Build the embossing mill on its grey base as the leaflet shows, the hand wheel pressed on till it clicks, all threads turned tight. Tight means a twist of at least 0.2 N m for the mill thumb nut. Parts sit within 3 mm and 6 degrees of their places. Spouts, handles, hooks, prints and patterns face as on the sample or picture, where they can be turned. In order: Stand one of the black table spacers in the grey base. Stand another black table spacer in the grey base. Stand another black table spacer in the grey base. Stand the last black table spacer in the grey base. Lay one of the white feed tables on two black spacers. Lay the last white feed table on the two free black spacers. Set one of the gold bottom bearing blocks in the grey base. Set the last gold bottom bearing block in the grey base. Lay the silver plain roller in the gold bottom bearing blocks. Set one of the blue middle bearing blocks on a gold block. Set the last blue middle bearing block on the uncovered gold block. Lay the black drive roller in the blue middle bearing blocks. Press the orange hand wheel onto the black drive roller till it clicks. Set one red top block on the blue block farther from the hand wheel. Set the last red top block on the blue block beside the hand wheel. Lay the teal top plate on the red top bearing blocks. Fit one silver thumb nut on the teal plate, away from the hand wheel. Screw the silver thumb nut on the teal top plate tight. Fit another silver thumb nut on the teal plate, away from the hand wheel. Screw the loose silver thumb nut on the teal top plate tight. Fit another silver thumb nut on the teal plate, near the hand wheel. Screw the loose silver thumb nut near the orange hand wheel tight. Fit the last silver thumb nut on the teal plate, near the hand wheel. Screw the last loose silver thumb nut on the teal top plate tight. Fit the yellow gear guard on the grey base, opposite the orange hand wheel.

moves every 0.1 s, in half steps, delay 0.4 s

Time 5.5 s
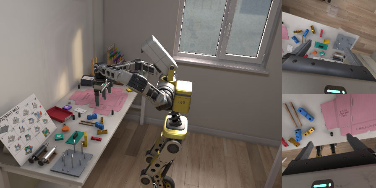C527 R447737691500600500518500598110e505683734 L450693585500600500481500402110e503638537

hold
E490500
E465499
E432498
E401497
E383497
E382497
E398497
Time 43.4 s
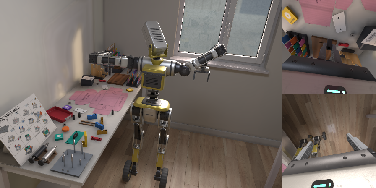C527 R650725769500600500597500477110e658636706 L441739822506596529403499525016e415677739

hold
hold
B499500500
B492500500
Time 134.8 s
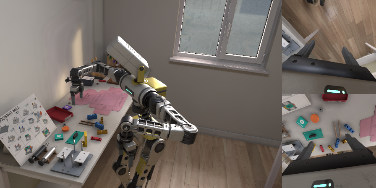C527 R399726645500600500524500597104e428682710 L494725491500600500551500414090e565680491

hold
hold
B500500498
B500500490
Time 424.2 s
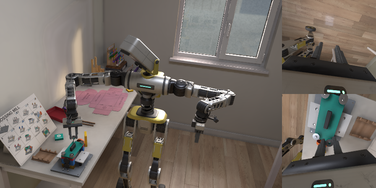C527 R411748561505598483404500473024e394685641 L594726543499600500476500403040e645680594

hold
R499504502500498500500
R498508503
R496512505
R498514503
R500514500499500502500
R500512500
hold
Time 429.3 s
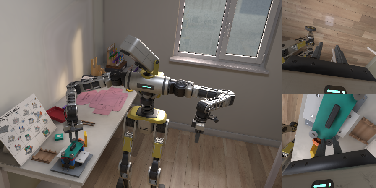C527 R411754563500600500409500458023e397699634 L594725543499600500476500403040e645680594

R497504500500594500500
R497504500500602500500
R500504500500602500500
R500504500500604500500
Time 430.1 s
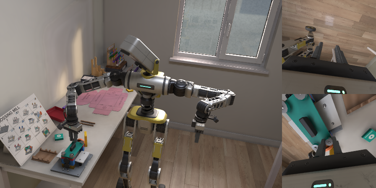C527 R410754563500600500422500563023e398701634 L594726543499600500476500403040e645680594

R502504497500604500500
R502502497500602500500
R502502497498602499500
R504502495498604499500
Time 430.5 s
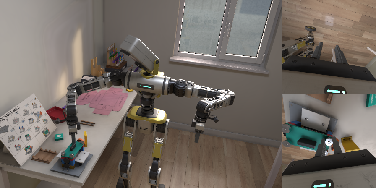C527 R410754564500600500489500599023e398701634 L594725543499600500476500403040e645680594

R502502494500594500500
R502502494499574502500
R500502493497560500500
R501502491497556500510e508522499
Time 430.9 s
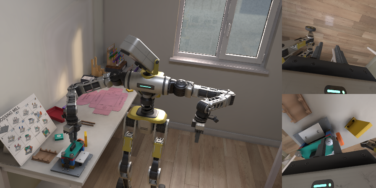C527 R410754564500600500561500579023e398703635 L594725543499600500476500403040e645680594

R500502493497542500500e514532498
hold
R500502500500504500500
hold
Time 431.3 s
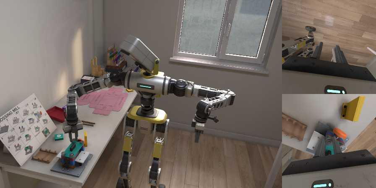C527 R410754564500600501592500540024e399706634 L594725543499600500476500403040e645680594

R501500498500472500500
R501500498500426500500
R500500500500400500500
R500500500500394500500
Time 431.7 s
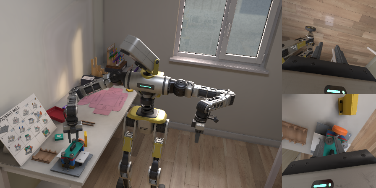C527 R410754563500600500595500532033e401708634 L594726543499600500476500403040e645680594

R500500500500392500500
R500500500500392500500
R500500500500392500500
R500500500500392500500
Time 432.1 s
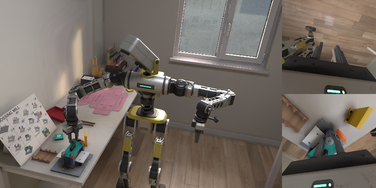C527 R410754563500600500554500584033e400707634 L594726543499600500476500403040e645680594

R500500500500392500500
R502500501500392500500
R500500500500392500500
R500500500500392500500
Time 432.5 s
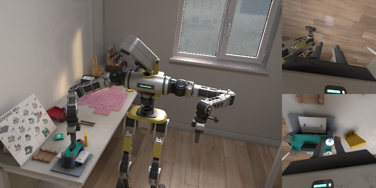C527 R410754563500600500475500597033e399705634 L594726543499600500476500403040e645680594

R499500502500392500500
R499500502502392501500
R500500500502392501500e496488495
R501500498500392500500
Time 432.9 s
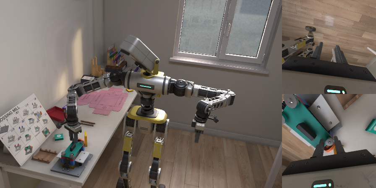C527 R410754563500600500417500556033e399704634 L594726543499600500476500403040e645680594

R500500500500394500500
R500500500500392500500
R500500500500392500500
R500500500500392500500
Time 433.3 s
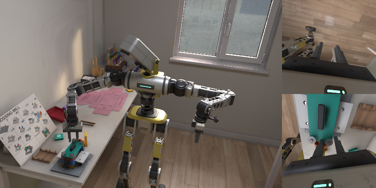C527 R410754563500600500406500467033e398701634 L594726543499600500476500403040e645680594

R500498500500392500500
R500500500500392500500
R500500500500392500500
R500500500500392500500
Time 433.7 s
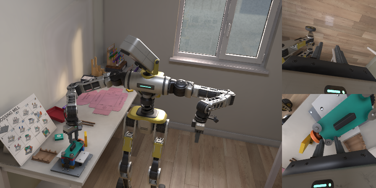C527 R410754563500600500460500408033e398700634 L594726543499600500476500403040e645680594

R500500500500392500500
R500500500500392500500
R500500500500392500500e497488500
R500500500500394500500
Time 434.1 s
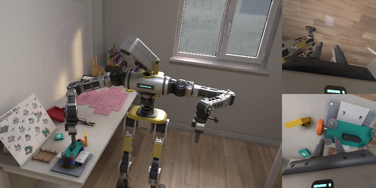C527 R410754563500600500540500408033e397699634 L594726543499600500476500403040e645680594

R498500499500422500500
R500500500500464500500
hold
R500500500
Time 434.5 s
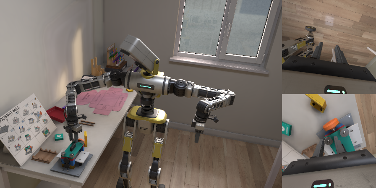C527 R410754563500600500594500466033e397697634 L594725543499600500476500403040e645680594

R500500500500502500480
hold
hold
hold
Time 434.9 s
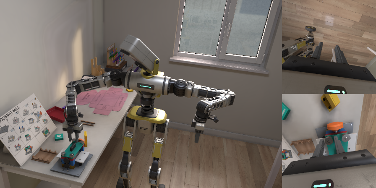C527 R410754563500600500598500482033e397697634 L594726543499600500475500403040e645680594

hold
R500500500500528500500
R500500500500572500500
R500500500500600500500
R500500500500608500500
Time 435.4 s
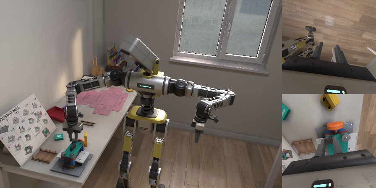C527 R410754563500600500598500481024e397697634 L594726543499600500476500403040e645680594

R500500500500608500500
R503500500500608500500
R503500500500608500500
R502500497500606500500
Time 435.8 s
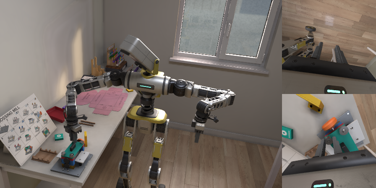C527 R410754563500600500565500424024e397698634 L594726543499600500476500403040e645680594

R502500497498606499500e500500497
R502500497498608499500
R501500496498608499500
R501500496498608499500
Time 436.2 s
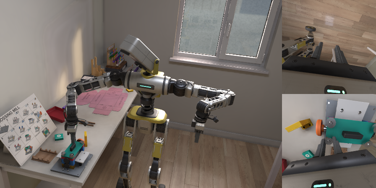C527 R410754564499600500489500401024e398700634 L594725543499600500475500403040e645680594

R501500496498608499500
R500502493497608500500
R500502493499608502500
R499502494498610499500
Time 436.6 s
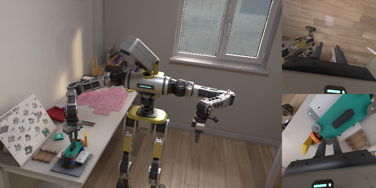C527 R410754564500600500427500432023e397700635 L594725543499600500476500403040e645680594

R499502494497610500500
R497502493499608502500e501502498
R497502493497608500500
R497502493497608500500
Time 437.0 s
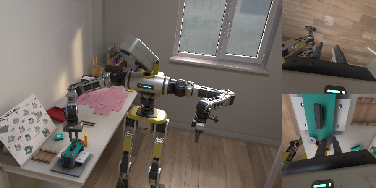C527 R410754564500600501402500518023e398702635 L594725543499600500476500403040e645680594

R496502495499608502500
R496502495499608502500
R496502495499608502500
R496502495499608502500
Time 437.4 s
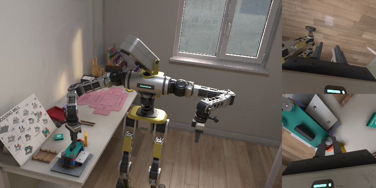C527 R411754564500600500438500579023e398703635 L594726543499600500476500403040e645680594

R495502496499608502500
R495502496499610502500
R497502498500610500500e503506500
R497502498500608500510
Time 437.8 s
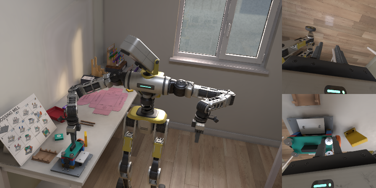C527 R411755564501600500525500597023e400706635 L594726543499600500476500403040e645680594

R497502498500580500500
R498500499500534500500
R500498500500478500500
R500500500500428500500
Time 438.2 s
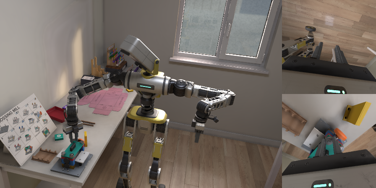C527 R411755563500600500583500556025e400708635 L594725543499600500476500403040e645680594

R500500500499400502500
R500500500499392502500
R500500500500392500500
R499500502502392501500
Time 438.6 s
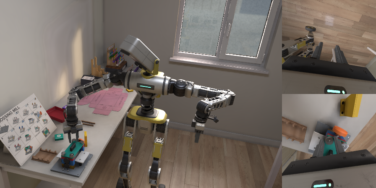C527 R410755563500600500588500548033e401708634 L594726543499600500476500403040e645680594

R500500500502392501500
R500500500500392500500
R500500500500392500500
R500500500500392500500e496486499
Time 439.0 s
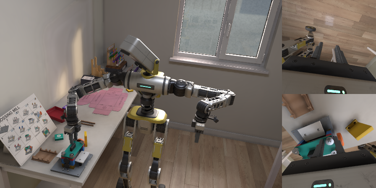C527 R410755563500600500516500599033e400706635 L594726543499600500476500403040e645680594

R500500500500392500500
R500500500500394500500
R500500500500392500500
R500500500500392500500
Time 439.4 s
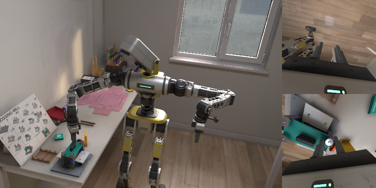C527 R410755563500600500438500578033e399704634 L594725543499600500476500403040e645680594

R500500500500392500500
R500500500500392500500
R500500500500392500500
R500500500500392500500
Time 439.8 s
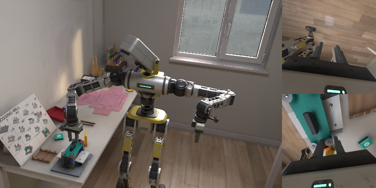C527 R410755563500600500400500508033e398702635 L594726543499600500475500403040e645680594

R500500500499392502500
R500500500499392502500
R500500500500392500500e497488498
R500500500502394501500
